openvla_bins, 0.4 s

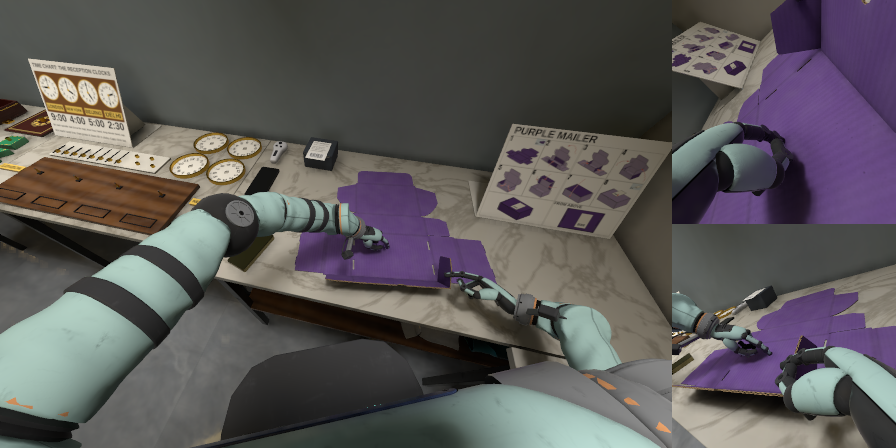R 289 172 540, -92 30 27, -1 -68 74, 0, tips 27 65 79, 26 89 103, 4 34 54. L 108 77 705, 3 58 81, -96 24 -13, 0, tips 28 -65 79, 24 -93 102, 5 -34 54. Base. Head -10 49. Camera 615, 1 -60 -80

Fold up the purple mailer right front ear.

128 104 148 129 125 131 0 128 128 128 127 129 127 128 128 128 128 128 129 128 128 128 0 128 128 128 128 128 128 128 128 128 128 128 128 128 128
